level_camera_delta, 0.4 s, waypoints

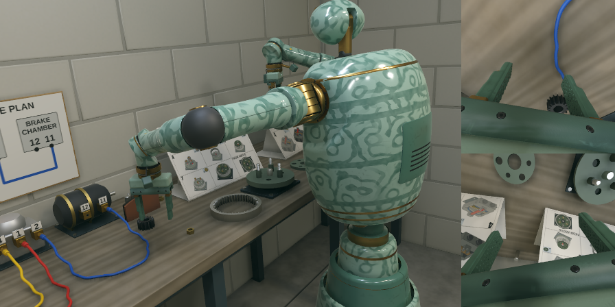R 169 255 1601, 0 100 0, -30 0 -95, 110. L -254 460 1010, 0 100 1, -100 0 9, 72. Base. Camera 557, -2 28 96, 100 9 0

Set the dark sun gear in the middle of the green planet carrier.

R501500499 L501500499500500500500 B540518439
